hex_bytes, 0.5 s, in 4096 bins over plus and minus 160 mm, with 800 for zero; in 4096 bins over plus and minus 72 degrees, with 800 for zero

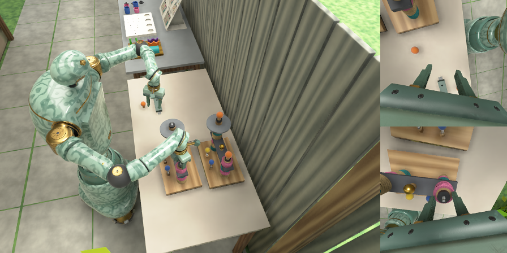R -46 1104 639, 0 100 -1, 57 -1 -82, 40. L -207 1081 1009, -9 99 -12, -97 -6 22, 56. Base. Camera 1309, 0 79 62, 100 0 0

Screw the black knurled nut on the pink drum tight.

8068087FD7FC80D175A378008008008008008007E9800800800
